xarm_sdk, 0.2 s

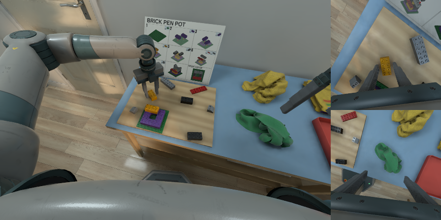R 369 -419 236, 0 0 -100, 0 -100 0, 128. L 574 110 33, 0 0 -100, 53 -85 0, 48. Camera 125 3 563, 55 4 -84, 7 -100 0
right.set_servo_cartesian([369.3, -419.4, 236.5, 180.0, 0.1, -0.1])
right.set_gripper_position(850)
left.set_servo_cartesian([573.8, 109.8, 32.9, 179.9, 0.0, 32.1])
left.set_gripper_position(321)

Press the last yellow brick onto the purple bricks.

right.set_servo_cartesian([369.4, -419.3, 236.4, 179.9, 0.1, -0.1])
left.set_servo_cartesian([573.7, 110.0, 28.1, 179.9, 0.0, 32.1])
